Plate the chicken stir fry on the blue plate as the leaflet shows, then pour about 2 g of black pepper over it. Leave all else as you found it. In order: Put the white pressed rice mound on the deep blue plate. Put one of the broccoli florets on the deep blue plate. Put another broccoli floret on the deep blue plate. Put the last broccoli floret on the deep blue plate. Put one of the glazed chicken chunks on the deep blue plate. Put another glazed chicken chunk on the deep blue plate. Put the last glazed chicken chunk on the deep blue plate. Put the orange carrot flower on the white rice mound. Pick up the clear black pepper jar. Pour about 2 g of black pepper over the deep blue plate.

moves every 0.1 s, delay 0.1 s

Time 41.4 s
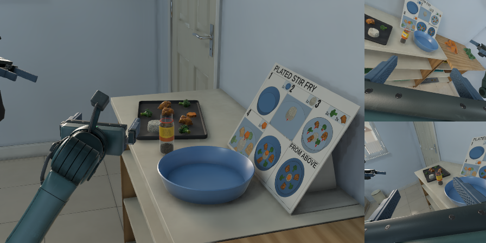C522 R462588472508507599599505491110e414640393 L388596570592530476485469406110e300626537

hold
B503502498
B510509493
B519517485
B527524479
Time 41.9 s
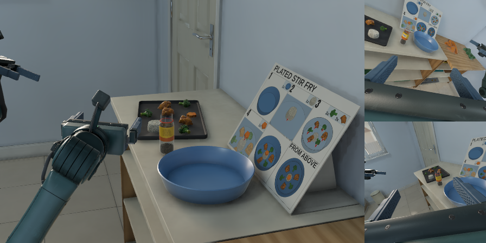C522 R465588475511507599599505488110e414640397 L394595575592530473483469406110e304626543

B532528476
B533530475
B531528476
B525523480
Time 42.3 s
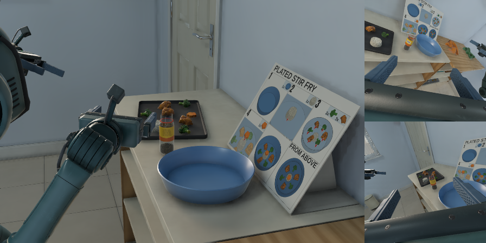C522 R472588484518508598598505482110e417640409 L407596588590530467477469408110e317626563

B518516486
hold
hold
hold
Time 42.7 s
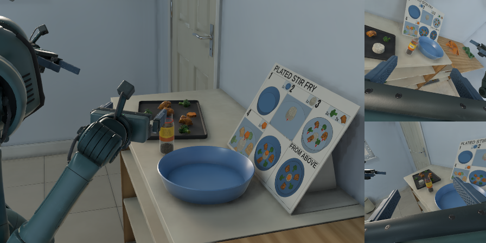C522 R474588486520507598598505480110e418640414 L413595592589530465474469408110e322626570

hold
hold
hold
hold
hold
